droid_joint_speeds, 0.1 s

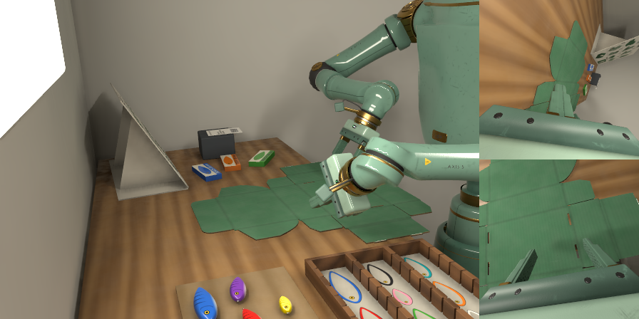R joints 67 28 -99 127 61 -118 141, 391 -78 50, 56 -1 -83, -1 -100 1, 90. L joints 42 35 -27 73 115 -81 38, 580 214 84, 28 -77 -58, 6 -58 81, 0. Torso joints 338. Base. Camera 945 1111 466, -22 -93 -28, -97 25 -7

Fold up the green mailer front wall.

[-0.24, -0.59, -0.04, -0.19, 0.21, -0.61, 0.56, 0.18, 0.41, -0.49, 0.23, -1.42, 0.84, -0.52, -0.56, 1.00, -0.006, 0.000, 0.000, 0.00]
